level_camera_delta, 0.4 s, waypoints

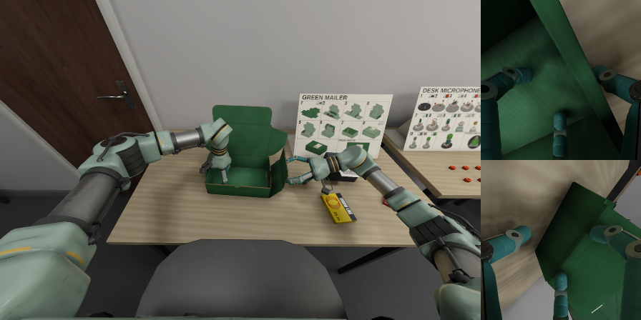R 195 512 415, -87 48 8, -48 -88 5, 80, tips 0 -48 147, 41 24 147, -42 24 147. L -94 556 449, -9 100 1, -99 -9 9, 78, tips 0 49 147, 39 -24 147, -40 -24 147. Base. Head 1 45. Camera 1376, 0 71 70, 100 0 0

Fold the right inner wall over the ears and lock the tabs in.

R440485505500500494501t500500500i500501500m500500500 L497509498500500502506t500500500i508499501m497500500 B500500500 E500500
